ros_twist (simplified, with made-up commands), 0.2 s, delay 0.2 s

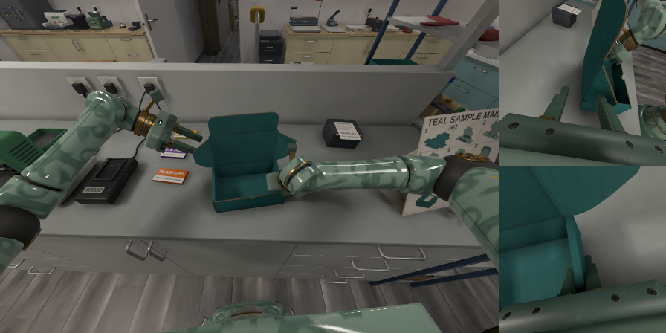R 483 -130 20, 55 4 -83, 8 -100 1, 9. L 540 119 156, 1 -82 -57, -100 0 -1, 48. Base. Head -5 49. Camera 153 -6 484, 66 -6 -75, -8 -100 0

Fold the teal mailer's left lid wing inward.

right_twist: {linear: {x: 0.000, y: 0.000, z: 0.000}, angular: {x: 0.00, y: 0.00, z: 0.00}}
right_gripper: {position: 0.008}
left_twist: {linear: {x: -0.020, y: -0.106, z: 0.004}, angular: {x: 0.00, y: 0.00, z: 0.00}}
left_gripper: {position: 0.051}
cmd_vel: {linear: {x: 0.000, y: 0.000}, angular: {z: 0.00}}
head: {pan: 0.00, tilt: 0.00}
